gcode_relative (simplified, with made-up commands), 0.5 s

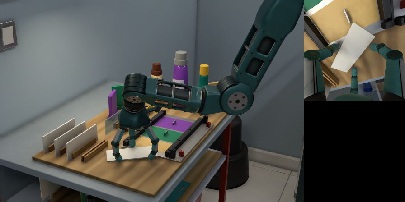R 472 -78 893, 0 0 -100, -8 100 0, 91, tips 0 -54 152, 46 27 153, -46 27 153. Base. Camera 489 1038 1519, -6 -92 -38, -100 6 0

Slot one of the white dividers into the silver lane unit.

G91 G1 X-2.1 Y24.0 Z-1.3 A0.0 B0.0 C0.0 S91.0
